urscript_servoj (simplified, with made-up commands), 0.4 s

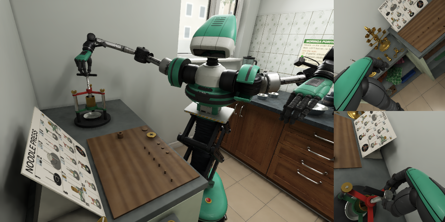R joints 2 106 13 52 130 -83 -55, 426 -646 323, 0 0 -100, 92 39 0, 18, tips 15 31 124, 24 63 125, 6 64 125, -10 43 56, -22 42 51. L joints 79 123 -48 121 128 -72 -25, 322 411 321, 1 0 -100, -87 50 -1, 96, tips 15 12 123, 21 -106 124, 4 -106 125, -13 -107 122, -28 -104 102. Torso joints 231. Base. Camera 1003 339 539, -77 -51 -39, -57 82 5
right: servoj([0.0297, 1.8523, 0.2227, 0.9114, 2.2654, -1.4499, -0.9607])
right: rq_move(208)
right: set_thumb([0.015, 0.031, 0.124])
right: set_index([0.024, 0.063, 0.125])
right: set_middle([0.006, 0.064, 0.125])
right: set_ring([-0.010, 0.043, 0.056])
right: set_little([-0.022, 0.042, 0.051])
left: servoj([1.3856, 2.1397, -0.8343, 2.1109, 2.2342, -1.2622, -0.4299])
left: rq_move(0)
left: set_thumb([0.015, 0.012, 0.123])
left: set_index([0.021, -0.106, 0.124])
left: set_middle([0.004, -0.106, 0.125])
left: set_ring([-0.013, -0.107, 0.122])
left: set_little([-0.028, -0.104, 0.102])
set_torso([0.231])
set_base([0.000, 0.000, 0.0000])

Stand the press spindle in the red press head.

right: servoj([0.0480, 1.8408, 0.2146, 0.9263, 2.2513, -1.4459, -0.9539])
right: rq_move(248)
right: set_thumb([0.016, 0.050, 0.117])
right: set_index([0.022, 0.053, 0.121])
right: set_middle([0.005, 0.055, 0.121])
left: servoj([1.3863, 2.1406, -0.8360, 2.1105, 2.2348, -1.2621, -0.4316])
